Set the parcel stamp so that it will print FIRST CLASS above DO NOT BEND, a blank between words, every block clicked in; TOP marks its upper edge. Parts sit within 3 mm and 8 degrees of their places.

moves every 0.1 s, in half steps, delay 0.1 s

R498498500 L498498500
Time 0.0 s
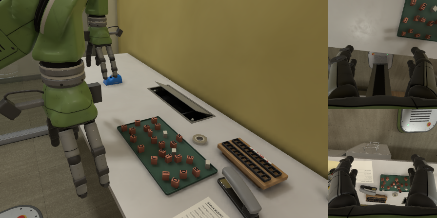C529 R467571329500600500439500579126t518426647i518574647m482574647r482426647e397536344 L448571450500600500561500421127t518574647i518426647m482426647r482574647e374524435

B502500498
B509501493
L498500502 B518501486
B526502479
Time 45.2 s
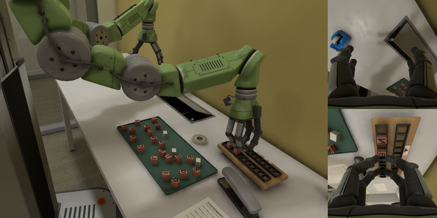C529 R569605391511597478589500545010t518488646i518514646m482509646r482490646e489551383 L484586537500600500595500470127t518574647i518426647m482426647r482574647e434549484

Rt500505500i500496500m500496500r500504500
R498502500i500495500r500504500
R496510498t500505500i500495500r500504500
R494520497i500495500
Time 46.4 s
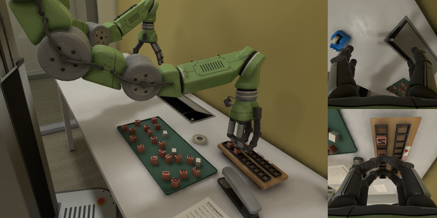C529 R570605392510597479589500545000t518497645i518506645m482504646r482495646e489551383 L485586537500600500595500470127t518574647i518426647m482426647r482574647e435549484

hold
hold
R498498498
hold
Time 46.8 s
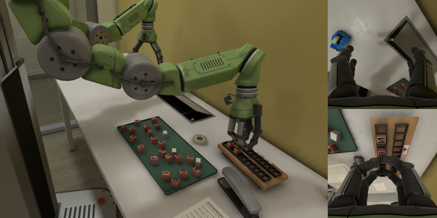C529 R570604392511597478589500545000t518497645i518506645m482504646r482495646e489551383 L484586537500600500595500470127t518574647i518426647m482426647r482574647e434549484

hold
R500500498t501521487i500468479m500466476r500534476
Rt501514492i500477487m500475484r500525484
Rt500508496i500486493m500484491r500516491
Rt500500499i500496499m500495497r500505497
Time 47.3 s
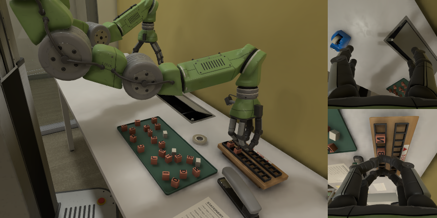C529 R570605392511597478589500545000t518496645i518506645m482504646r482495646e489551383 L485586537500600500595500470127t518574647i518426647m482426647r482574647e434549484

Rt500499500i500500499m500498498r500503498
R492500499498500498500t500498499i500501499m500499498r500501498
R482498502496504498500t500493500i500507500m500506499r500495499
R459498503494510497500t500488501i500512502m500513501r500487501
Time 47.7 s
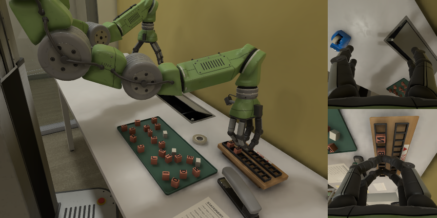C529 R570605392511597478589500545000t518493645i518507645m482506646r482493646e489551384 L485586537500600500595500470127t518574647i518426647m482426647r482574647e434549484

R433496506490518497500t500488501i500513502m500515501r500486501
R404498510484524496500i500508501m500510501r500490501
R381498514479530493500t500498500r500496500e421530506
R369500514476534495500m500501500
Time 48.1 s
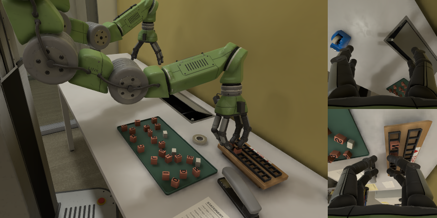C529 R557604393511595470594500534023t518480646i518519647m482520647r482481647e478555384 L484586537500600500595500470127t518574647i518426647m482426647r482574647e434549484

R365502516476536497500i500499500m500499500r500501500
R375512515476534499500
R394528511480530500500t500501500
R423536507486524500500m500499500r500501500
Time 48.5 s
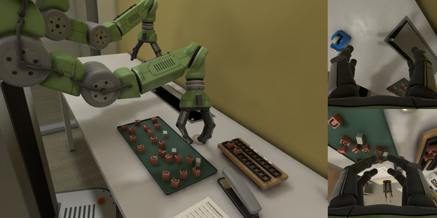C529 R529605395506588452599499511023t518480646i518519647m482520647r482480647e461558384 L484586537500600500595500470127t518574647i518426647m482426647r482574647e435549484

R449536504490516503500
R471524503494508503500i500499500m500499500r500501500
R488510501m500499500r500501500
R496502500
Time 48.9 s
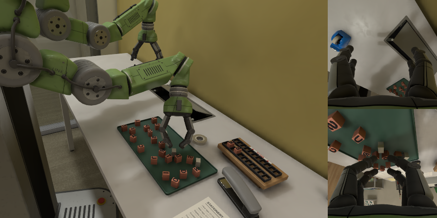C529 R517611396499583445600500499021t518481646i518519647m482519647r482481647e457557384 L484586537500600500595500469127t518574647i518426647m482426647r482574647e435549484

Re502484500 Le500502500
hold
hold
hold
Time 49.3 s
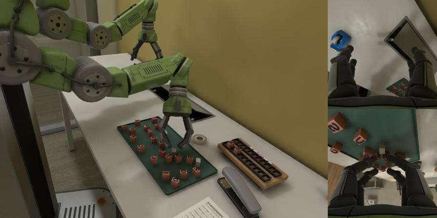C529 R517611396499583445600500499021t518481646i518518647m482518646r482482647e457555384 L484586537500600500595500470127t518574647i518426647m482426647r482574647e435549484

hold
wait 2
R496498500
hold
hold
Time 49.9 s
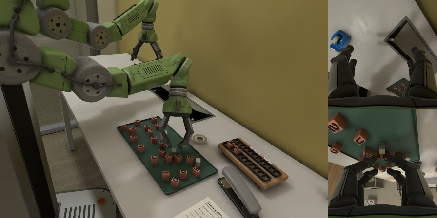C529 R517612396499583445600500499021t518481646i518518647m482518646r482482647e457555384 L484586537500600500595500470127t518574647i518426647m482426647r482574647e435549484

hold
R500514496510502499500
R501528494520502498500
R501528494516502498500
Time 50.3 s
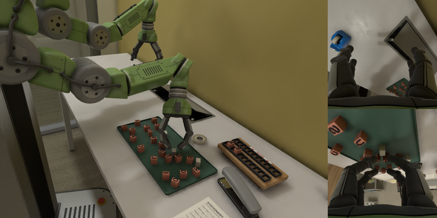C529 R517614396498586449600500498021t518481646i518518647m482518646r482482647e456555383 L484586537500600500595500470127t518574647i518426647m482426647r482574647e435549484

R500522496508500499500t500502500i500497500m500498500r500503500
R498512498t500504500i500495500m500495500r500505500
R498506498i500495500r500505500
Rt500504501i500495500m500495500r500505500
